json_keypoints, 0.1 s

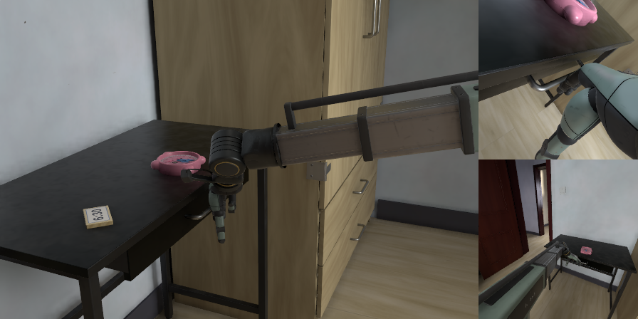R 525 520 13, 0 1 -100, 96 -27 0, 96, tips 15 -13 123, 24 99 126, 6 106 126, -10 40 66. Camera -449 830 521, 89 -33 -33, -35 -94 -2
{"arm": {"points": [525.2, 519.1, 133.4, 469.4, 535.3, 13.5, 581.1, 504.2, 13.4], "thumb": [15.3, -12.6, 122.9], "index": [23.6, 99.2, 125.6], "middle": [6.5, 106.0, 125.7], "ring": [-10.0, 40.1, 65.8]}}

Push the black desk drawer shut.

{"arm": {"points": [526.1, 519.4, 133.8, 470.3, 535.2, 13.8, 582.0, 504.5, 13.8], "thumb": [15.3, -12.6, 123.0], "index": [24.8, 101.4, 125.2], "middle": [6.4, 105.4, 125.6], "ring": [-9.9, 40.1, 65.9]}}
